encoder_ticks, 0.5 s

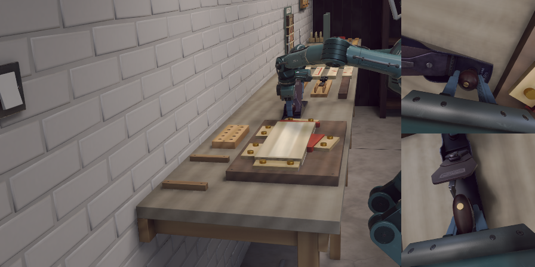R joints 82 46 -73 82 -76 86 -55, 530 -193 61, -2 43 -90, 100 2 -1, 24. L joints 108 18 -115 76 123 -67 51, 530 38 51, -4 -25 -97, -6 97 -25, 39. Torso joints 253. Base. Camera 245 2020 523, 31 -91 -27, -95 -30 -6
2978,2566,1216,2983,1184,3023,1428,24,3280,2255,743,2911,3452,1283,2627,39,253,0,0,2048

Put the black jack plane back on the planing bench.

2961,2571,1212,2989,1178,3005,1422,0,3266,2256,732,2914,3447,1305,2627,0,254,0,0,2048
